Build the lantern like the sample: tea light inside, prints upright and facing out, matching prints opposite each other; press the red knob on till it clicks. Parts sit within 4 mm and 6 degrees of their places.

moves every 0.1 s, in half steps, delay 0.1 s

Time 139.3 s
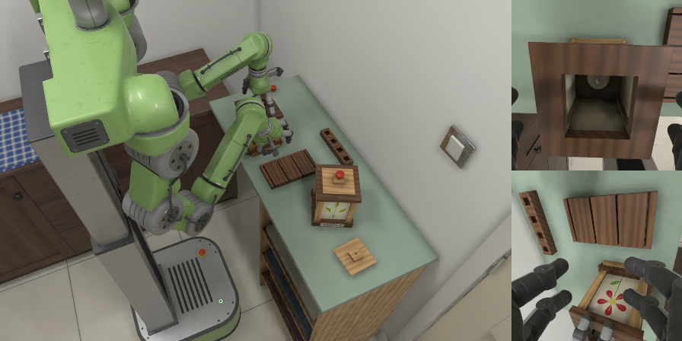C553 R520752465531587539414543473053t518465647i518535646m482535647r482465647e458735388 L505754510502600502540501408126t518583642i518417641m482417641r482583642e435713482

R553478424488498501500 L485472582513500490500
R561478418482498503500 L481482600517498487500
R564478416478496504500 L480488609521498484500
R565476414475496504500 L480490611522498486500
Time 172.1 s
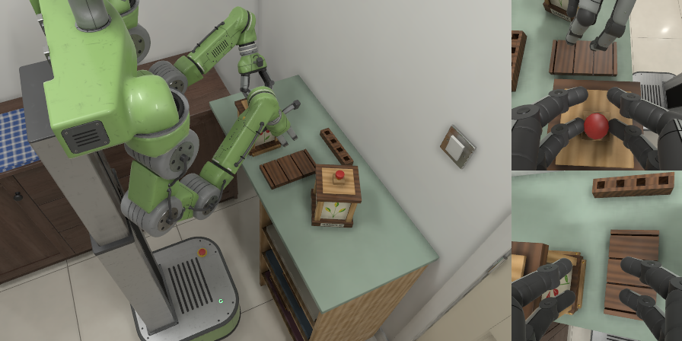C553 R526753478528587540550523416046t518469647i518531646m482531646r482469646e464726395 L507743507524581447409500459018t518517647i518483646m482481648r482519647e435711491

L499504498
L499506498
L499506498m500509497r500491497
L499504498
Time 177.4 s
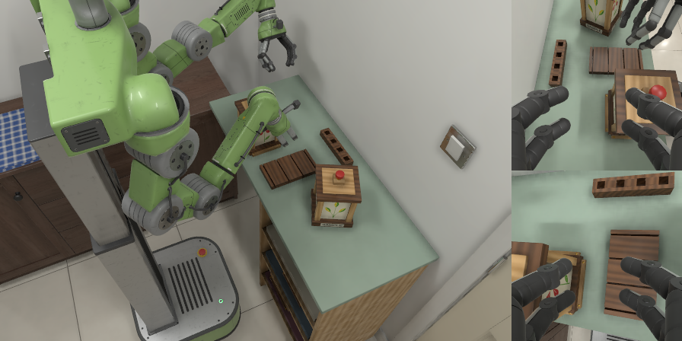C553 R526753478528587540550523416046t518469647i518531646m482531646r482469646e464726395 L524729532527575440409500459055t518535647i518464646m482465647r482535647e454691514

done
